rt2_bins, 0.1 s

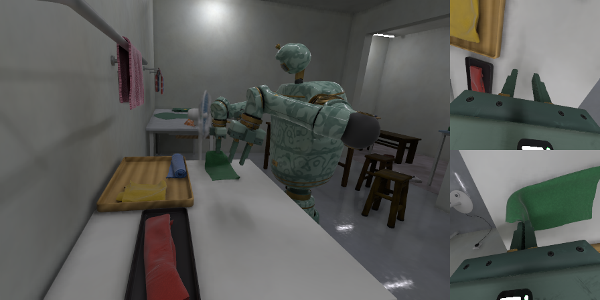R 433 -57 83, 0 -5 -100, -1 100 -5, 3. L 445 309 152, 26 -7 -96, -96 -1 -26, 31. Base. Camera 661 1030 386, -23 -94 -26, -97 22 6

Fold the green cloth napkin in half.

0 128 134 131 127 128 128 243 128 128 128 128 128 128 184 128 128 128
